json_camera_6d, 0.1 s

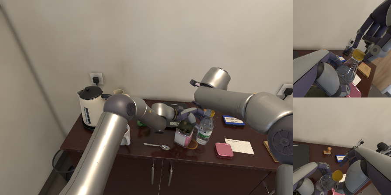R 302 59 736, 0 78 63, 75 -41 51, 24, tips 16 19 137, 25 83 138, 6 36 98, -11 31 88. L 294 139 801, 75 66 -10, -55 53 -64, 50, tips 16 -18 137, 26 -85 138, 6 -85 137, -15 -83 133. Camera 726, 0 -78 -62
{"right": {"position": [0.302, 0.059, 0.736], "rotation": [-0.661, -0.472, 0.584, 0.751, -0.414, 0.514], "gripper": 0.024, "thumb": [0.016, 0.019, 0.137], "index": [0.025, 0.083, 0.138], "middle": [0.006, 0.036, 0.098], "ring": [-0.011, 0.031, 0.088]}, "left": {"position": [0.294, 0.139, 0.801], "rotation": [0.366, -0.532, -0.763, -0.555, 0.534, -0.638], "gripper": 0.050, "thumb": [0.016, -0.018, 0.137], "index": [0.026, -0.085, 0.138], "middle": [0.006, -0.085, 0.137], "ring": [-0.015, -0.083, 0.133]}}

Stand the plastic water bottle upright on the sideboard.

{"right": {"position": [0.303, 0.052, 0.730], "rotation": [-0.660, -0.472, 0.584, 0.751, -0.414, 0.514], "gripper": 0.024, "thumb": [0.016, 0.019, 0.136], "index": [0.026, 0.083, 0.138], "middle": [0.005, 0.036, 0.098], "ring": [-0.011, 0.031, 0.088]}, "left": {"position": [0.293, 0.145, 0.805], "rotation": [0.377, -0.533, -0.757, -0.551, 0.528, -0.646], "gripper": 0.036, "thumb": [0.015, -0.044, 0.132], "index": [0.026, -0.070, 0.136], "middle": [0.005, -0.075, 0.135], "ring": [-0.018, -0.080, 0.133]}}
